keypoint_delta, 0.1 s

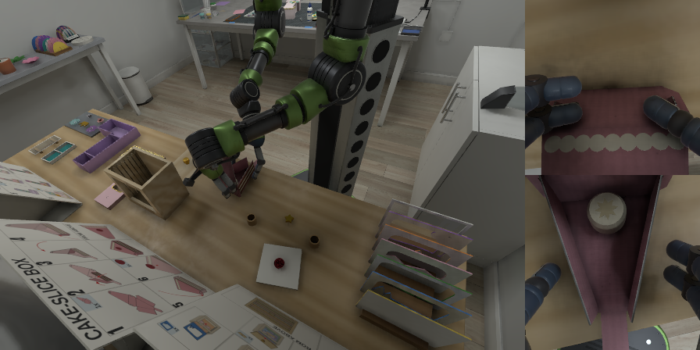R -125 560 547, -37 81 -44, -78 -2 63, 88, tips 0 -54 145, 12 52 147, -12 52 146. L -185 560 470, 11 99 8, -66 1 75, 46, tips 0 32 129, 12 -31 130, -12 -30 130. Base. Camera 593, -8 74 67, 99 10 0

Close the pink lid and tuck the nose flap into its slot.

R506488508492516537530514510t500513495i500487495m500487494 L500500500497500503503500496t500500500i500500500m500500500 B500500500
